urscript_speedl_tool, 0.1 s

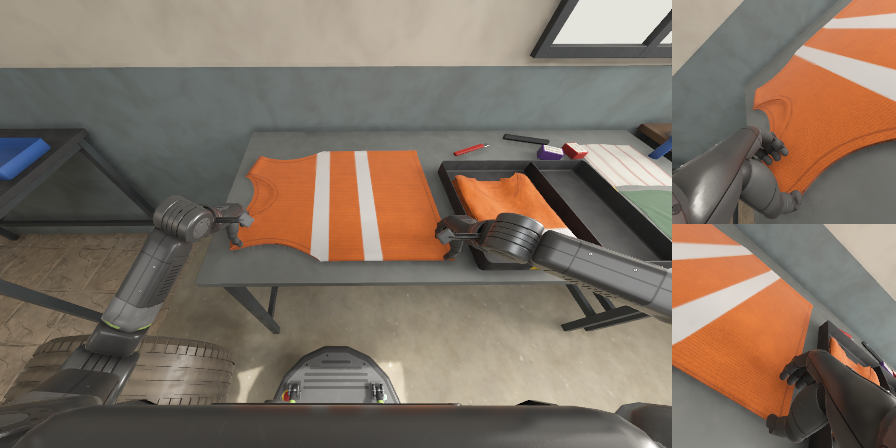R 293 522 321, 0 100 0, 1 0 100, 51, tips 15 14 124, 21 80 126, 4 80 125, -12 81 122, -28 83 109. L -265 521 360, 0 100 0, 0 0 -100, 52, tips 15 -14 124, 21 -80 126, 4 -80 125, -12 -81 122, -28 -83 109. Base. Head 0 50. Camera 560, 0 80 60, 100 0 0

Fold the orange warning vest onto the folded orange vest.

speedl(in_tool([-0.002, -0.004, 0.044, 0.00, 0.00, 0.00]), a=5) # right
rq_move(118) # right
set_thumb([0.000, 0.000, 0.000]) # right
set_index([0.000, 0.000, 0.000]) # right
set_middle([0.000, 0.000, 0.000]) # right
set_ring([0.000, 0.000, 0.000]) # right
set_little([0.000, 0.000, 0.000]) # right
speedl(in_tool([-0.008, -0.006, 0.043, 0.00, 0.00, 0.00]), a=5) # left
rq_move(117) # left
set_thumb([0.000, 0.000, 0.000]) # left
set_index([0.000, 0.000, 0.000]) # left
set_middle([0.000, 0.000, 0.000]) # left
set_ring([0.000, 0.000, 0.000]) # left
set_little([0.000, 0.000, 0.000]) # left
set_base([0.000, 0.000, 0.00])
set_head([0.00, 0.00])
